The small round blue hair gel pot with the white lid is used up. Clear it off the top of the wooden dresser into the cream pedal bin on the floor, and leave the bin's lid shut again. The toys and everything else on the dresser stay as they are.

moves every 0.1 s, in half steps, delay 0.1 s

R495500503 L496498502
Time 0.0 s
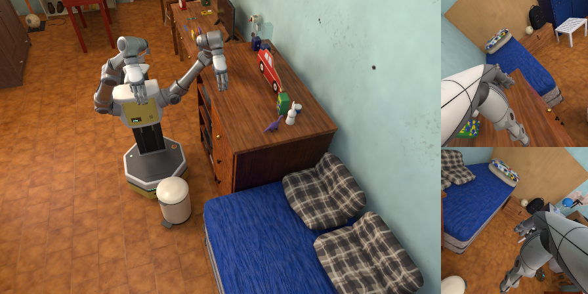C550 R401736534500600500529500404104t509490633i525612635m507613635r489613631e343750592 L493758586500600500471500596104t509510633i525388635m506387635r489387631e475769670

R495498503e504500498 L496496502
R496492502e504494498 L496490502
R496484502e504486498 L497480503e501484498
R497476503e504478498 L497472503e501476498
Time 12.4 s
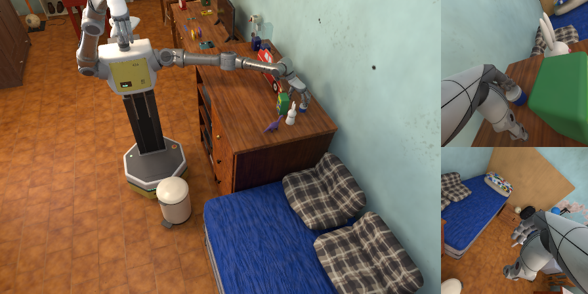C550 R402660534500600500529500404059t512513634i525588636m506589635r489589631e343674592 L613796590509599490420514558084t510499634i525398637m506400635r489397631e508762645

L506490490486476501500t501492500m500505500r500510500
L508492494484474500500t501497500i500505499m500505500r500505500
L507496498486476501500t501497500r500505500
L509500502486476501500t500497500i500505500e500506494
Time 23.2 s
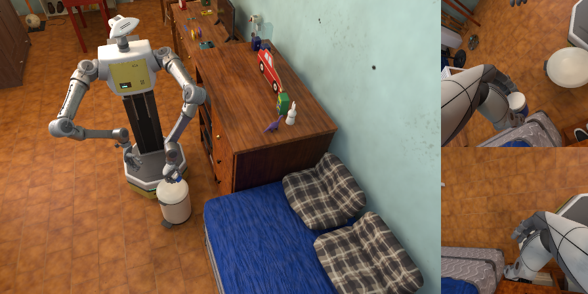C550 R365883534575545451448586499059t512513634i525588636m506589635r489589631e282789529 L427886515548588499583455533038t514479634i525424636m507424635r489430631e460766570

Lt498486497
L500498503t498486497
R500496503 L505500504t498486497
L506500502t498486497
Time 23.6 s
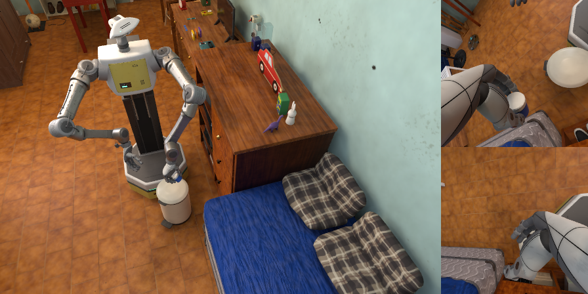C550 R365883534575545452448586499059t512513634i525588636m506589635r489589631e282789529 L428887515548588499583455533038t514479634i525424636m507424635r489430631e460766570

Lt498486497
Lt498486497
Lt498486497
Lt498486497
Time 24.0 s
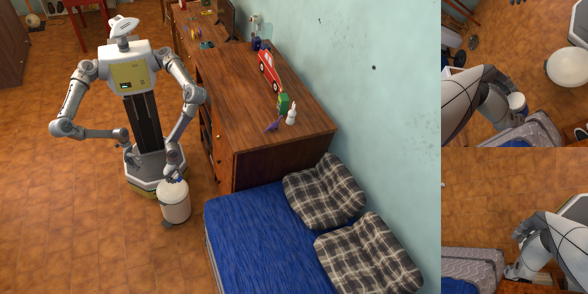C550 R365883534575545451448586499059t512513634i525588636m506589635r489589631e282789529 L428887515548588499583455533038t514479634i525424636m507424635r489430631e460766570

R500500503 Lt499486497
R500504503 L499504504t499486497
R500512503e499510502 L500512503t499486497e498518499
R500520500e499520502 L500520503t499486497e498526499
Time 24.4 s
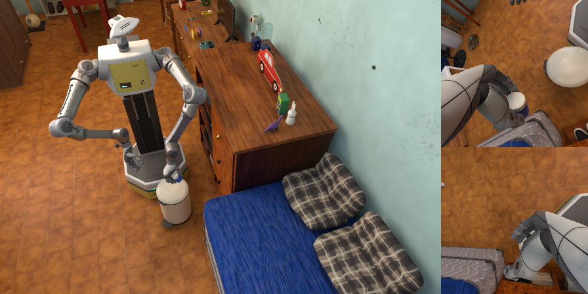C550 R365884534575545451448586499059t512513634i525588636m506589635r489589631e282790529 L428888515548588499583455533038t514479634i525424636m507424635r489430631e460767570

R500526500e498526499 L499526504t499486497e498532499
R500532503e500532497 L499532504t499486497e498536499
R500538503e501538498 L500536503t499486497e497540497
R500544503e500544500 L500542503t499486497e494546498
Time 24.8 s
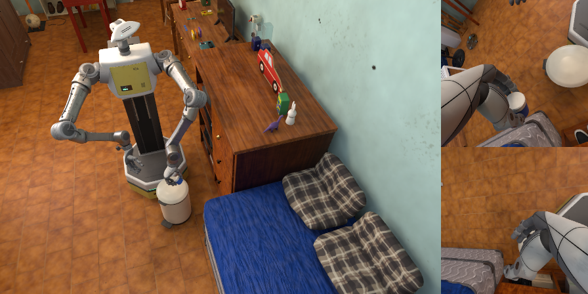C550 R365893534575545451448586499059t512513634i525588636m506589635r489589631e282798529 L428897515548588499583455533038t514479634i525424636m507424635r489430631e461775570

R499550502e500548503 L500550503t499486497e494554498
R499544502e500542500 L500546503t499486498e494550498
R500540503e500540500 L499540502t499486498e496544499
R500534503e501536498 L499534502t499486497e497540497
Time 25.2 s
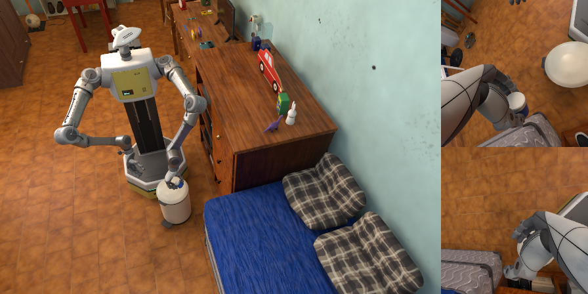C550 R365902534575545452448586499059t512513634i525588636m506589635r489589631e282807530 L428906515548588499583455533038t514479634i525424636m507424635r489430631e460785570

R500538503e501538498 L499538504t499486497e497542497
R500542500e500540500 L500540503t499486497e497544497
R500540500e500538500 L499538502t499486497e496542499
R499534502e500534500 L499534502t499486497e497540497
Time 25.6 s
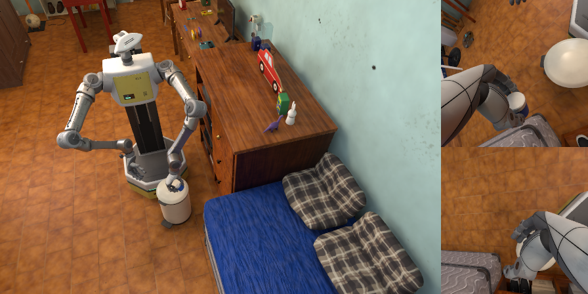C550 R365911534575545452448586499059t512513634i525588636m506589635r489589631e282816530 L428915515548588499583455533038t514479634i525424636m507424635r489430631e460793570

R499530502e500532497 L500530503t499486497e498536499
R500536503e500538497 L500534503t499486497e498540499
R502542501e500544500 L500542503t499486498e497546497
R500542503e500542500 L500542503t499486498e496544499
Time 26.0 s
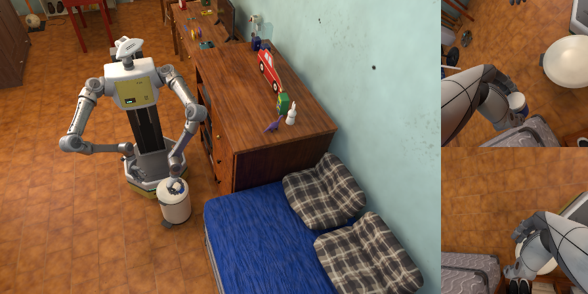C550 R365919534575545451448586499059t512513634i525588636m506589635r489589631e282825530 L428923515548588499583455533038t514479634i525424636m507424635r489430631e460802570

R499538502e500538500 L499538502t499486498e496542499
R499536502e500536500 L497536503t499486497e497540497
R500538500e500536500 L499536504t499486497e497540497
R502534501e501534498 L500534503t499486497e497538497
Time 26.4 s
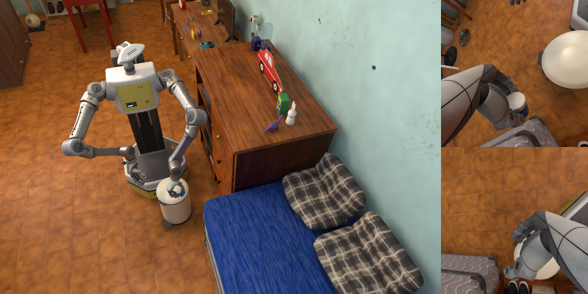C550 R365929534575545452448586499059t512513634i525588636m506589635r489589631e282833530 L428932515548588499583455533038t514479634i525424636m507424635r489430631e460810570

R500534503e501536498 L500534503t499486497e497540497
R499536502e498538499 L499536502t499486497e497540497
R499542502e500542500 L499540502t499486497i499509498e497544497
R502540501e500540500 L500540503t499486497e497544497
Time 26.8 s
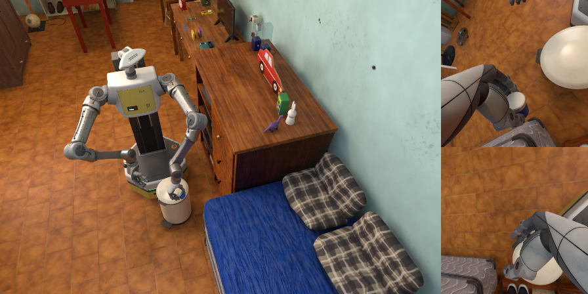C550 R365937534575545451448586499059t512513634i525588636m506589635r489589631e282842530 L428941515548588499583455533038t514479634i525424636m507424635r489430631e460819570

R502538501e500538500 L500538503t499486497e498542499
R499536502e500536500 L500536503t499486497e497540497
R499534502e500534497 L499532502t499486497e497538497
R500538500e501538498 L499538502t499486497e497542497
